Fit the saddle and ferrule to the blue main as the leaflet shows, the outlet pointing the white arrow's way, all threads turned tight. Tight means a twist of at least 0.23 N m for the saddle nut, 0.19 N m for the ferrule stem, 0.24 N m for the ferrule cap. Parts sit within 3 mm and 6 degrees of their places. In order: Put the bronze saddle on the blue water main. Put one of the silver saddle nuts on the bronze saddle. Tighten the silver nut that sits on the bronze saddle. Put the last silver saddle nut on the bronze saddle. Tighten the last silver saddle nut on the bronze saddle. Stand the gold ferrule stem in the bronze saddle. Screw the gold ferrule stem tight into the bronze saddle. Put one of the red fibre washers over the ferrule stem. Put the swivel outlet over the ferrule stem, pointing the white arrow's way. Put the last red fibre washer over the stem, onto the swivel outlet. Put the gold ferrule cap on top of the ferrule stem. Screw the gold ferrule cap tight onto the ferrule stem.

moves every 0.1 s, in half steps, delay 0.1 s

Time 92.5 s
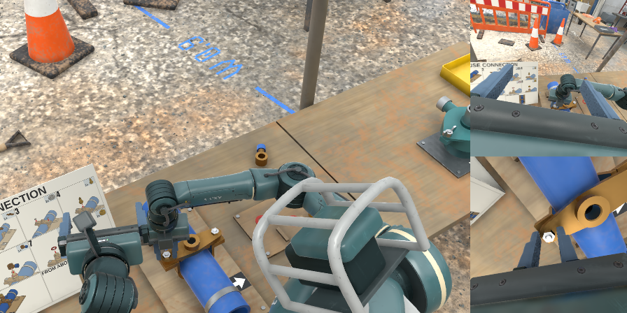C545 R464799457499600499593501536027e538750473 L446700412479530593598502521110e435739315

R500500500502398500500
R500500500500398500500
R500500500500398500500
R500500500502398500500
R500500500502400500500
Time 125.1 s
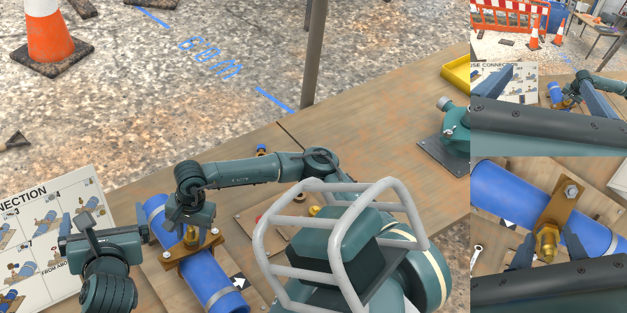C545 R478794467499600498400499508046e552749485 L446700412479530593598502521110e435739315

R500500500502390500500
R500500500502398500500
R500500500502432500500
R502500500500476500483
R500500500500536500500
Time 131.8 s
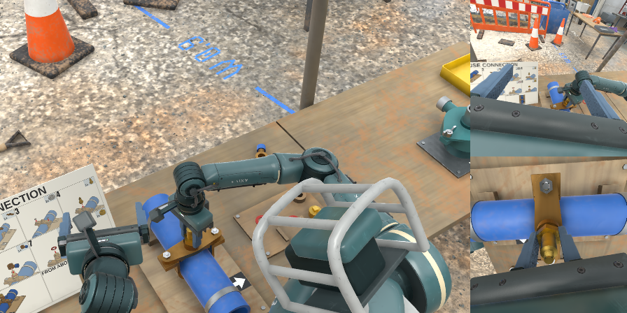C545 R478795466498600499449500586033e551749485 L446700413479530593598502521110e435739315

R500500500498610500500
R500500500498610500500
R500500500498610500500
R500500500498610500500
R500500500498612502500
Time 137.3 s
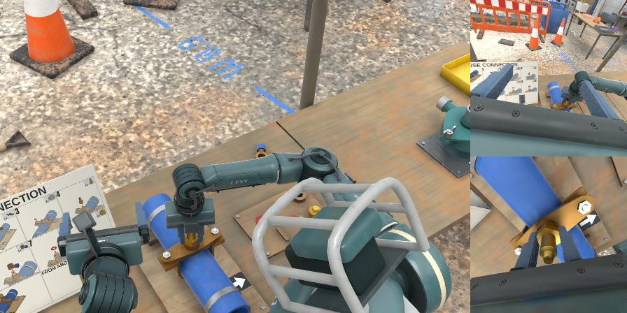C545 R478795467499600501599501514042e551748485 L446700412479530593598502521110e435739315

hold
hold
R500488500
R500472500
R500452498
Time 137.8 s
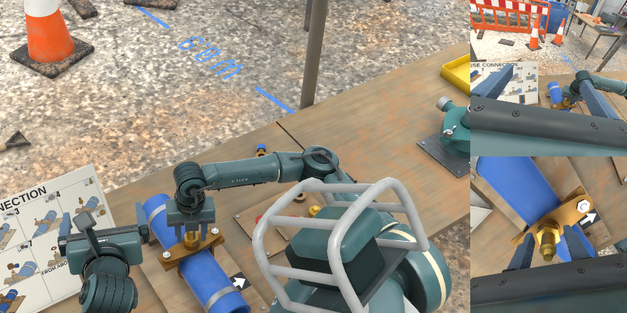C545 R478792467498600500599502513048e551747485 L446700413479530593598502521110e435739315

R500438498
R500428500
R502428500
R504430504e503446490
R511440509502498500500e514440493
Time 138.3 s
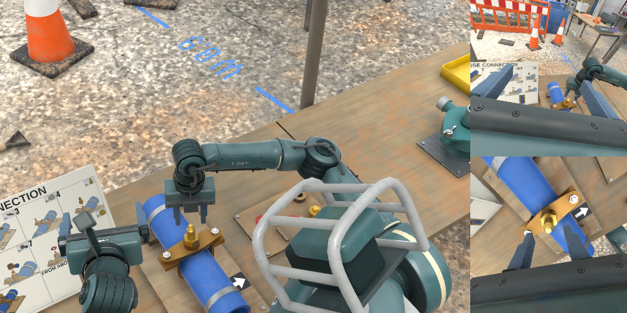C545 R479773467499600500599501513048e551736482 L446700413479530593598502521110e435739315

R528462522504492502500e533454508
R543490535506488502500e548480523
R549524545508484503500
R554552548510482503500
R562570554512480505500
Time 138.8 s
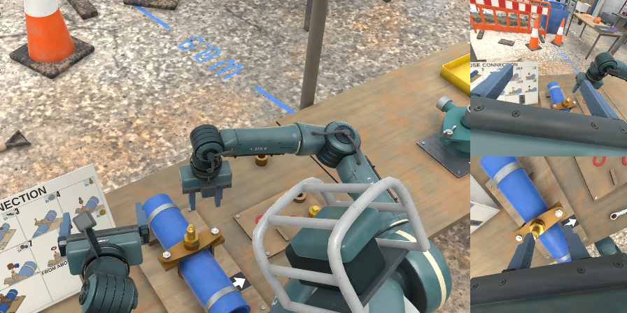C545 R490774476496600507597502525048e565733489 L446700412479530593598502521110e435739315

R566576559512478505500
R571580561512476505500
R570580559512476505500
R568578557512476505500
R568578559514476505500
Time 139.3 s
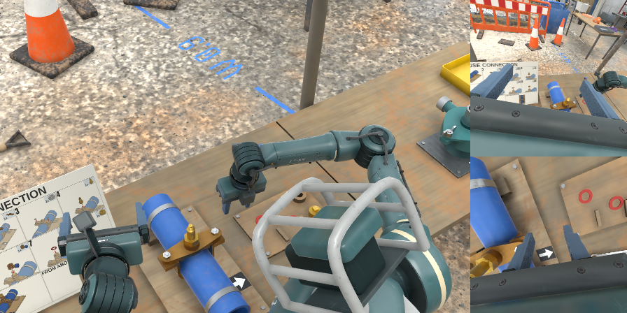C545 R509796493487598517589504546048e590745497 L446700412480530593598502521110e435739315

R568576559514476505500
R564574556512478505500
R554566548510482505500
R543556539508486503500
R522542525504492502500
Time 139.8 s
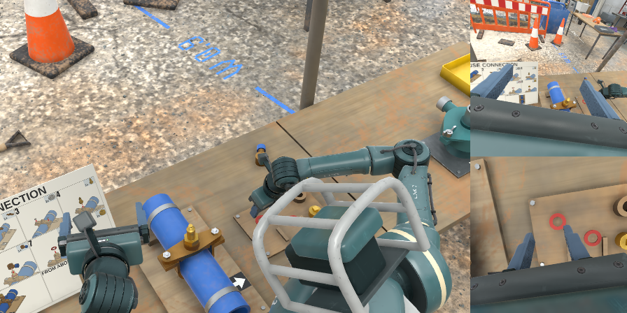C545 R525815507478595524578502563048e612755496 L446700413480530593598502521110e435739315

R505530512
R498516506502500500500
hold
hold
hold
R496508502
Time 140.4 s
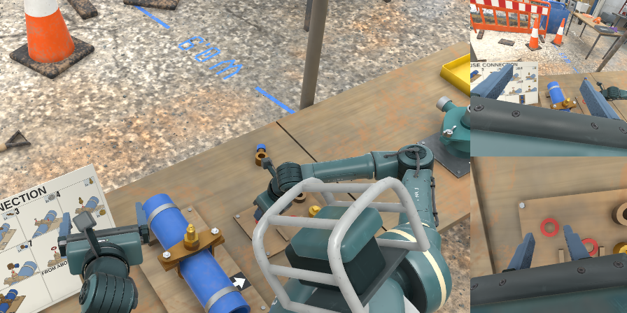C545 R525819508478594525577501564048e612757496 L446700412479530593598502521110e435739315

R494520506500498500500
R493536509e488506503
R491544511502498498500e482510503
R491534511
R494522506
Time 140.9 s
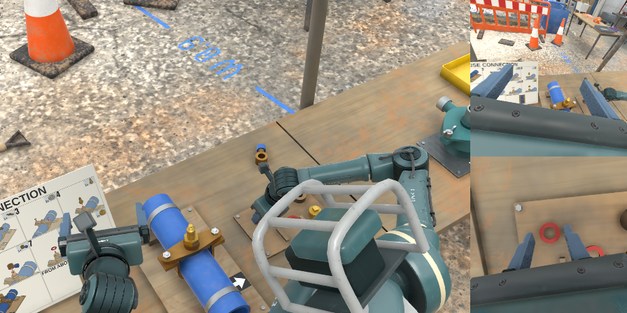C545 R523827510478594525576500565048e609759496 L446700413479530593598502521110e435739315

R496514502
R498508502
hold
hold
hold
R500502502502500500482
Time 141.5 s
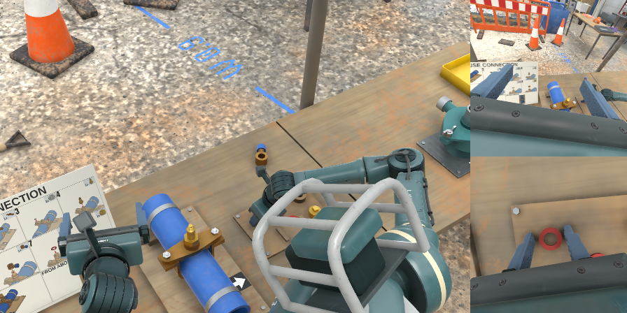C545 R523830511478594525576500565048e608760496 L446700412479530593598502521110e435739315

hold
R502502502500500500500
R502502502
R500496500
R500484500500500500492
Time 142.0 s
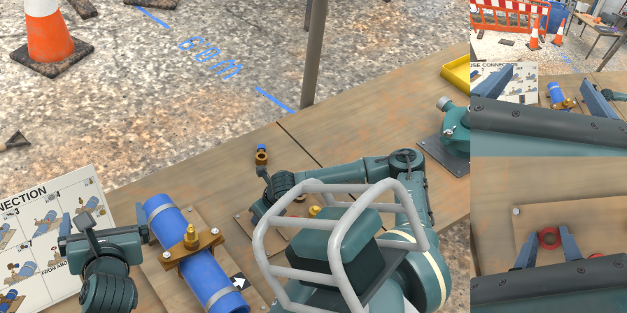C545 R523830511478594526576500565036e608760496 L446700412479530593598502521110e435739315

R496464498
R494444494500498500500
R483428485500494500500
R470416470500488500500
R459410461500484500500
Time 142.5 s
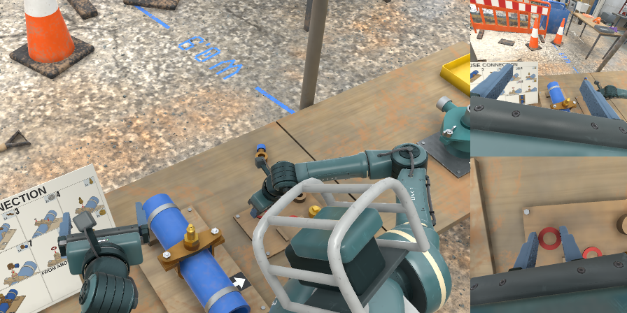C545 R520816509476594525574501568036e607754497 L446700413479530593598502521110e435739315

R453404457500482502500e462452503
R453402455500482502500
R453400455500482500500
R451404453500482500500
R446408450500480502500
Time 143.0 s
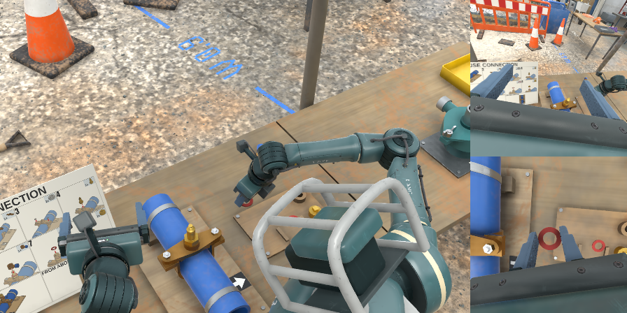C545 R507789497472594521561501579036e596741497 L446700413479530593598502521110e435739315

R438424442500480502500
R427444431498480502500
R421470425498480502500
R418490424500482502500
R427502431500484502500e424490477
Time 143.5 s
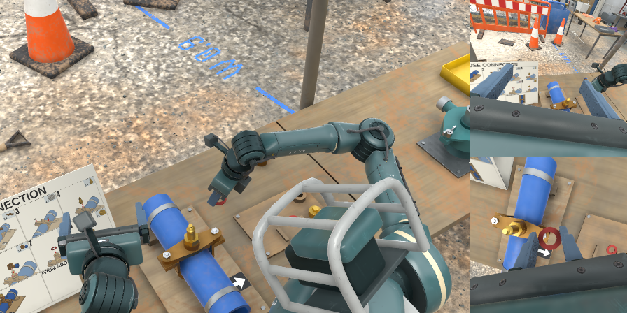C545 R488773479467593514545502589036e575734493 L446700412479530593598502521110e435739315

R440506444500486502500e440492478
R459512463500492502500
R480518479500496502500
R493516492
hold
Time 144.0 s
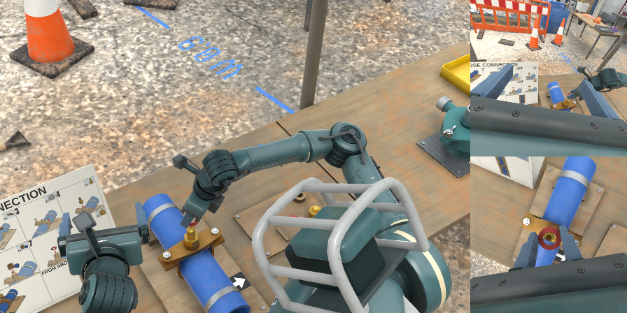C545 R477776468465593512537502593036e565734490 L446700412479530593598502521110e435739315

hold
hold
R500508500500500498500
R500516500500500496500
R498522500
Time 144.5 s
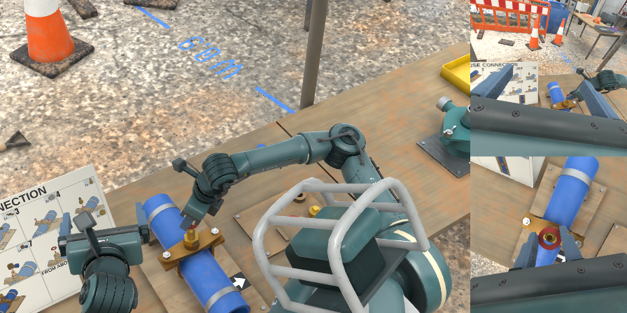C545 R477779467466593512537502593036e564735490 L446700412479530593598502521110e435739315

R500520500
R500512498
R500504500
hold
R500500500
hold
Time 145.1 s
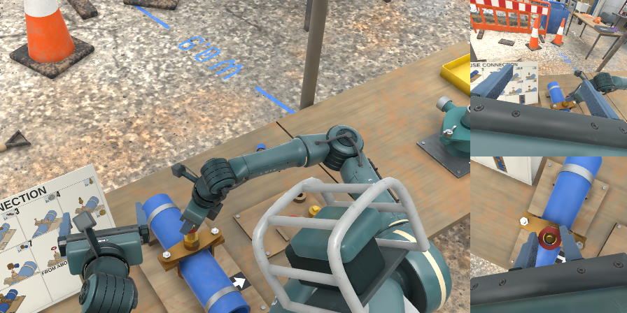C545 R476781467467594512537502593036e564737490 L446700412479530593598502521110e435739315

R500502500
R500506500502500502500
R500508500
R500510498
R500510500
R500510500
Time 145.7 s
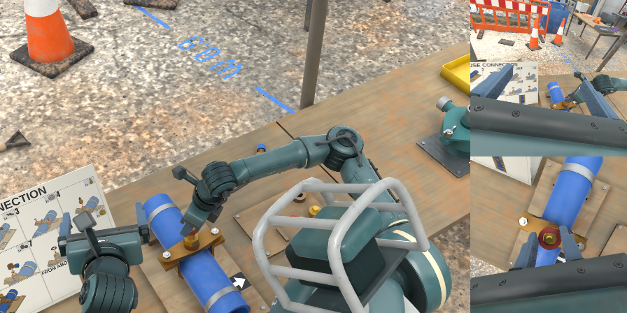C545 R476784467466593512537501593036e564738490 L446700412479530593598502521110e435739315

R500510500
R500512500
R500512500
R500510500
R500510500
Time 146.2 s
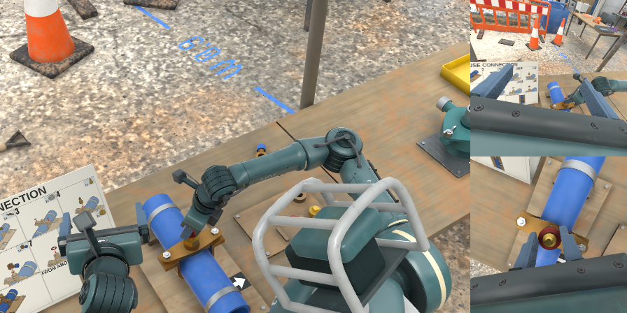C545 R476787467466593513537501593036e564739490 L446700412479530593598502521110e435739315

R500510500
R500510500
R500510500
R500510500
R500510500
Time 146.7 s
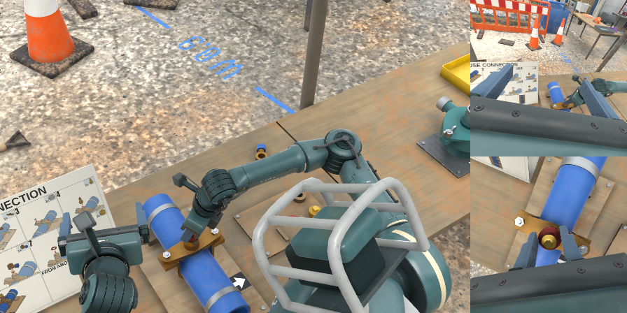C545 R476789467466593512537501593036e564740491 L446700412479530593598502521110e435739315

R500510500
R500510500
hold
hold
R500504500500500500513
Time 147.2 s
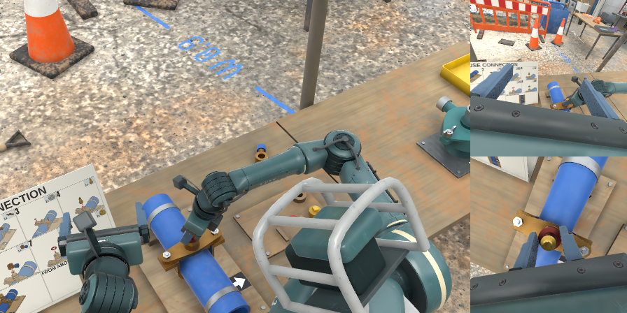C545 R476791467466593513537501593036e564741491 L446700412479530593598502521110e435739315

hold
R500504500
hold
R500496500
R500486500
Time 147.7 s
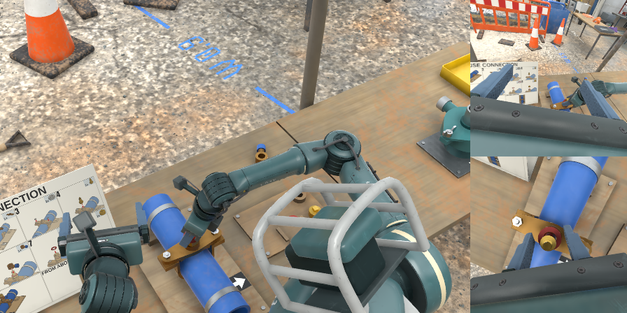C545 R476791467466593513537501593049e564741491 L446700412479530593598502521110e435739315

R500472500
R500452500
R500434500
R500428500
R502434502
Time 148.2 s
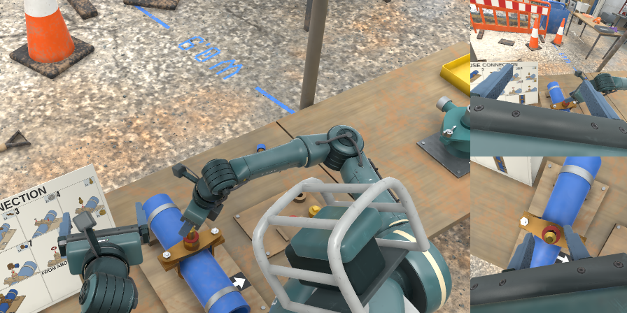C545 R476777467466593513537501593049e564735489 L446700412479530593598502521110e435739315

R507454514500504500500
R514480531500508500500
R526504554500512500500
R537520576500518500500
R547532591500522500500
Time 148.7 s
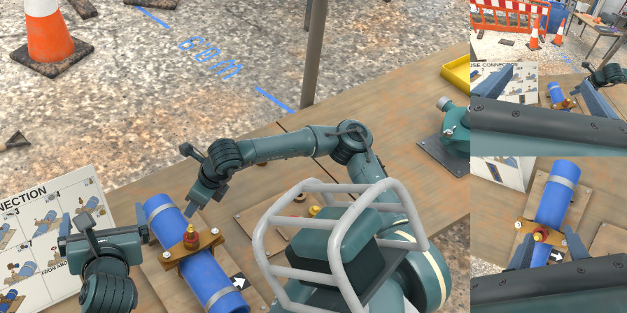C545 R482773479467593516546501589049e571734492 L446700412479530593598502521110e435739315

R551538601500526500503
R551542603500528500500
R554546604502528500500
R551548603502526500500e549520511
R551550601500526500500
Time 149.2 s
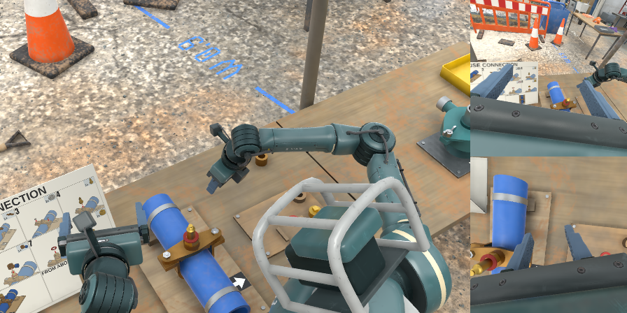C545 R496785507472593524566501575052e587741497 L446700413479530593598502521110e435739315

R553552600500526500500
R553552600502526498500
R551552601502526500500
R551554599500526500500
R551552599500528500500
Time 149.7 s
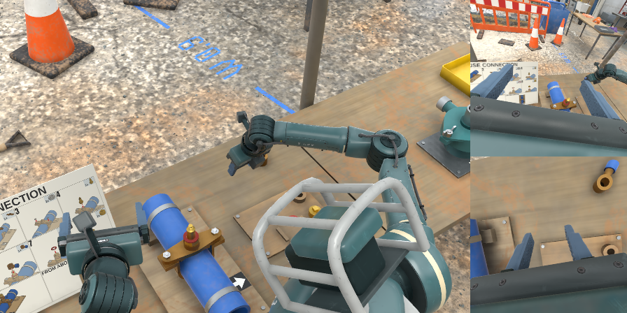C545 R511800534479593530583501556052e595748498 L446700412479530593598502521110e435739315

R551552599502528500500
R551552597502526500500
R551550595502524500500
R542546581502522500500
R531542566502518500500
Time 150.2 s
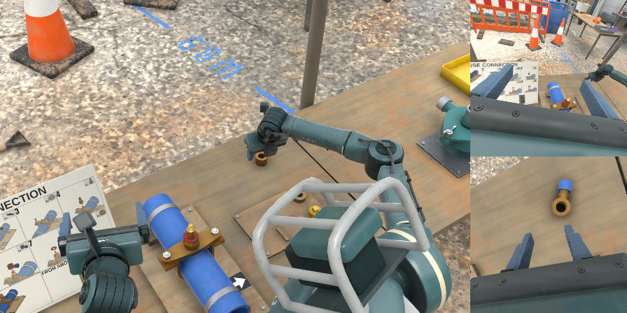C545 R524814560487593534594500534052e592756498 L446700413479530593598502521110e435739315

R515532541
R501524520502502500500
R499514508500502500500
hold
hold
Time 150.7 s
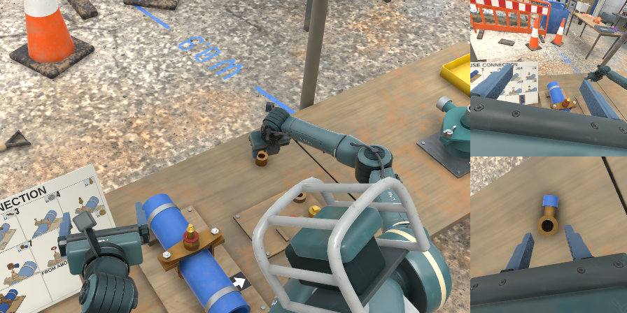C545 R526820567489593535596500529052e588759497 L446700412479530593598502521110e435739315

hold
R498510504
R495522508502500500500
R493536515
R493542517
R495536514
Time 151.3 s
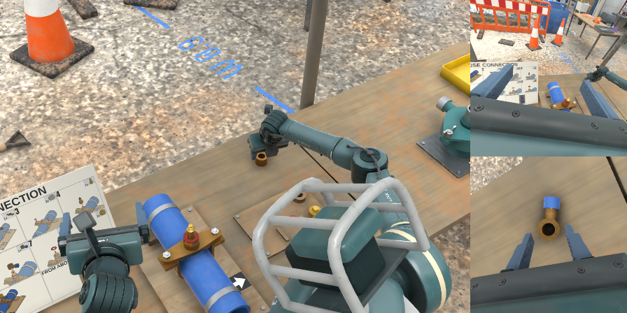C545 R525826569489593536596500529052e583763496 L446700412479530593598502521110e435739315

R497526510
R498514506
hold
hold
hold
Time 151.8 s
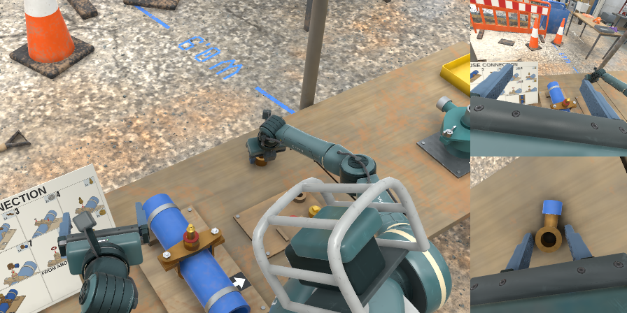C545 R525831571489593536596500529052e579765496 L446700412479530593598502521110e435739315

R500498500500500500460
R500500500500500500460
R500500500500500500460
R500500500500500500460
hold
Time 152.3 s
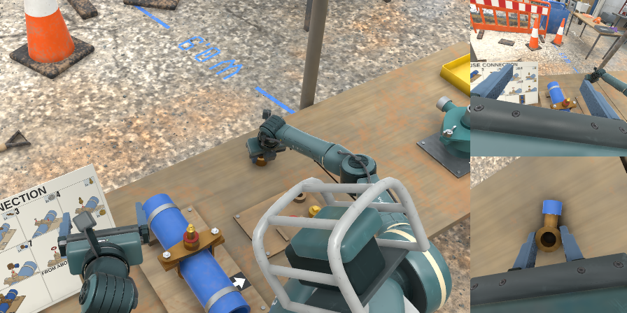C545 R525830571489593536596500529037e579765496 L446700413479530593598502521110e435739315

hold
R500494500
R500482500
R498464496
R495448488500504500500
R488444471500508500500
R476450448500514500500
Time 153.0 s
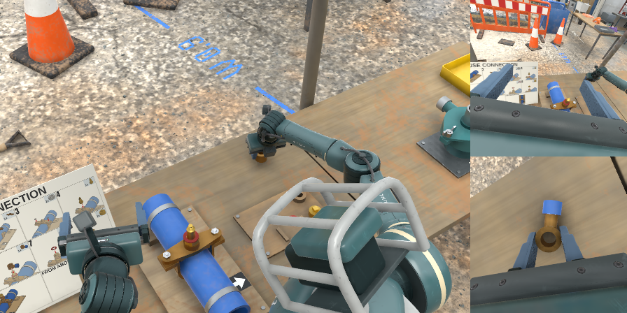C545 R524822569490593536596500527037e583760497 L446700413479530593598502521110e435739315

R467452426500520500500e516462505
R460448413500526500500e504460504
R457446407500528500500e492462499
R455446403498526500500
R457446403498526500500
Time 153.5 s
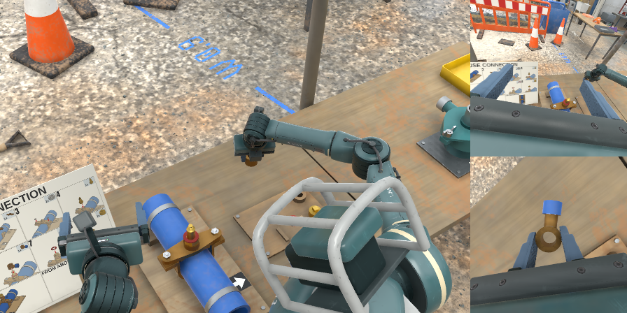C545 R514808547498593538600500506037e584750497 L446700413479530593598502521110e435739315

R457446403500528500500
R455444401500528500500
R455444401498526500500
R455444401498526500500
R455446401498528500500
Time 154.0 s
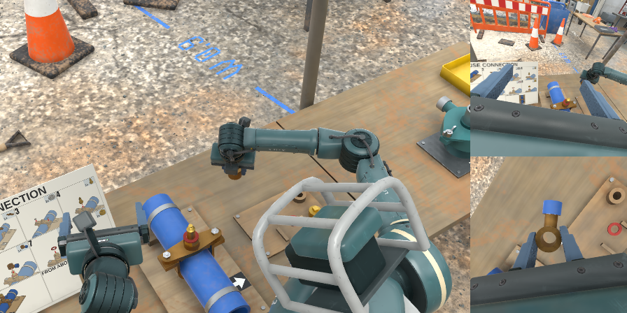C545 R502793520507593537598500481037e572742494 L446700413479530593598502521110e435739315

R455446401500528500500
R455446403500526500500e439450460
R455444401498526502500e438422446
R457442401498528502500e439418434
R459448403500526500500e441432428
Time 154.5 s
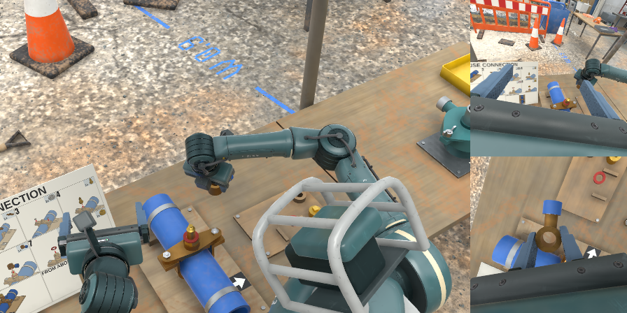C545 R490778493516593533590500456037e554726481 L446700413479530593598502521110e435739315

R459460405500526500500e441448426
R462478414500524500500e447468434
R467498428500518500500e456490449
R476514452498512500500
R488520475
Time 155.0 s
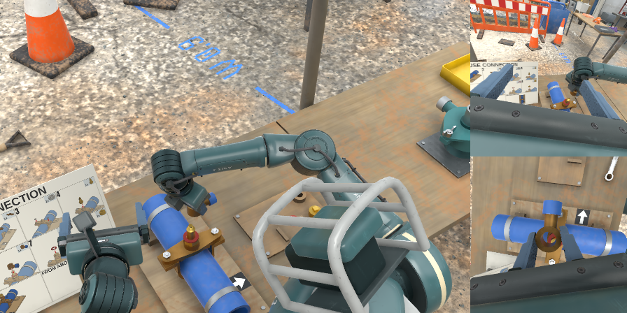C545 R480772470523593529578499438037e541719466 L446700412479530593598502521110e435739315

R495516490500502500500
R500508496
hold
hold
hold
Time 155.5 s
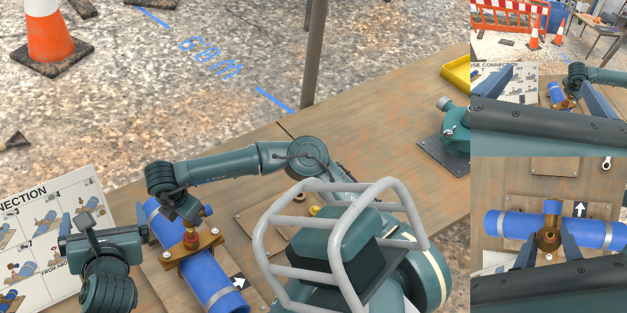C545 R479775467524593528577499437037e540720465 L446700413479530593598502521110e435739315

R500504502
R500510500
R500516500
R500520500
R500518500
R500512500
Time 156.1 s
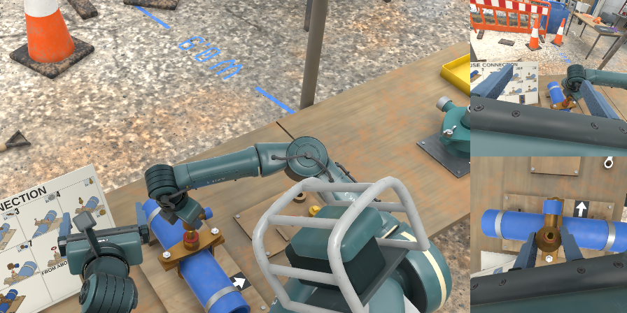C545 R479779468524593528577499437037e540722466 L446700413479530593598502521110e435739315

R500506500
hold
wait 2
R500500498
R502502498
R502506498
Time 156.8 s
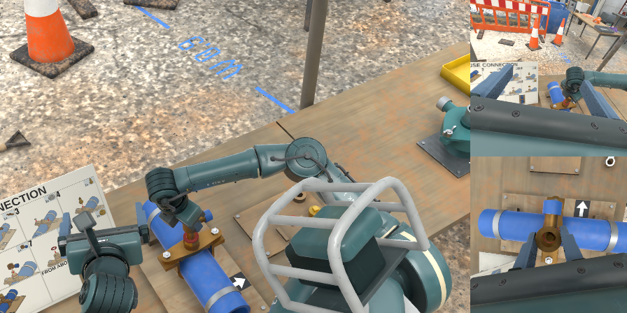C545 R479781467524593528577499437037e540723466 L446700413479530593598502521110e435739315

R500508500
R500508500
R500510500
R500510500
R500510500
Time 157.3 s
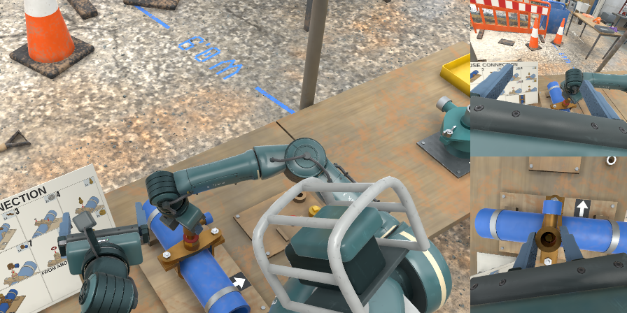C545 R479783467524593528577499437037e539724467 L446700412479530593598502521110e435739315

R500510500
R500510500
R500510500
R500510500
R500510500
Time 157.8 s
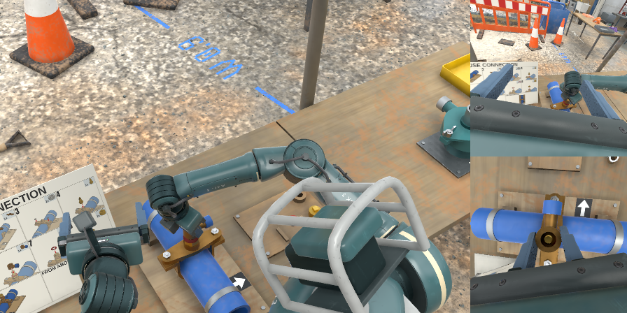C545 R479786467524593528577499437037e539725467 L446700413479530593598502521110e435739315

R500510498
R500510498
R500510500
R500508500
hold
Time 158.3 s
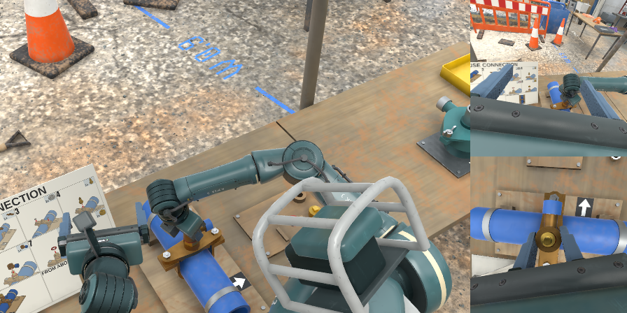C545 R479789467524593528577499437037e539727468 L446700412479530593598502521110e435739315

hold
R500500500500500500500
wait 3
R500500500500500500512
hold
hold
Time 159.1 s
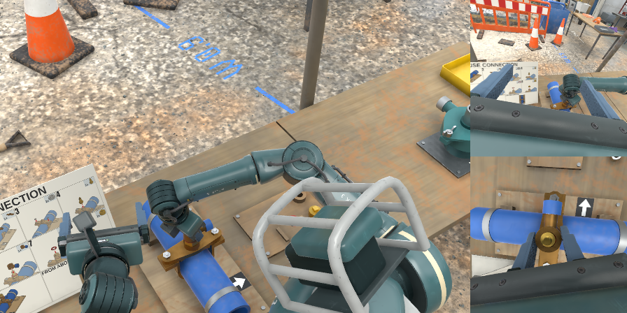C545 R479789467524593528577499436047e539727468 L446700412479530593598502521110e435739315

hold
hold
R500490500
R500478500
R500458500
R500438500
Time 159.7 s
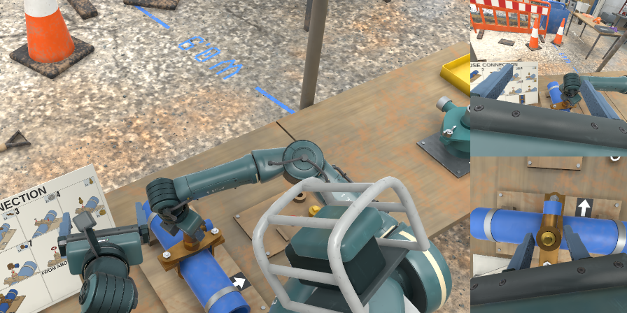C545 R479786467524593528577499437049e539724467 L446700412479530593598502521110e435739315

R502428500
R504430500500498500500
R515452509500492500500
R525478518500484500500
R544496531500472500500
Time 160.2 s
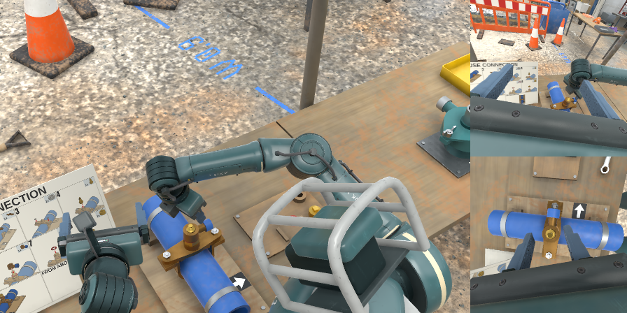C545 R481770469522593529580500440049e544717467 L446700412479530593598502521110e435739315

R559508538498462500500
R576520547498452500500
R586530554500444500500
R590544556500440498500
R588558554498438498500
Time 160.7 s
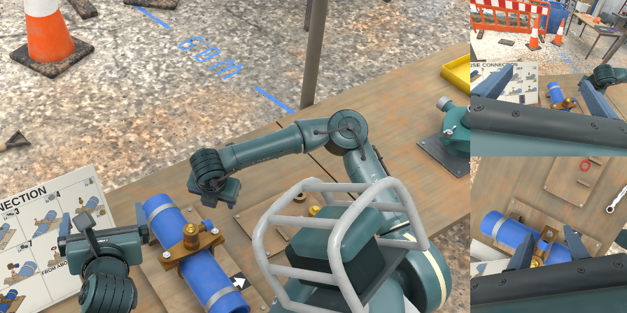C545 R500774481507593535598500480049e571717485 L446700412480530593598502521110e435739315

R584568550498438498500
R582574548498438498500
R580574546500438498500
R581572546500438498500
R581572546498438498500e628558495
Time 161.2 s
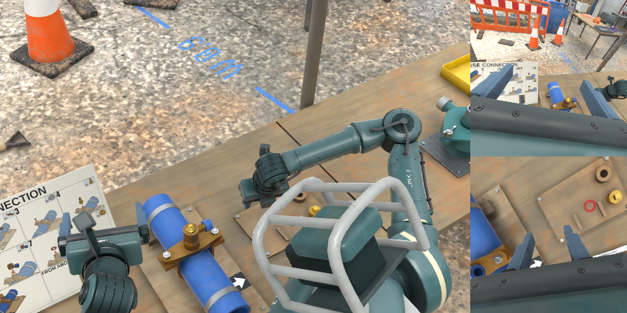C545 R523794494487594533592500538049e606732494 L446700413480530593598502521110e435739315

R583574546498438498500e625556481
R577568543500442498500e606550472
R571564539500448498500e590542468
R554552532500458500500
R540542523500468500500
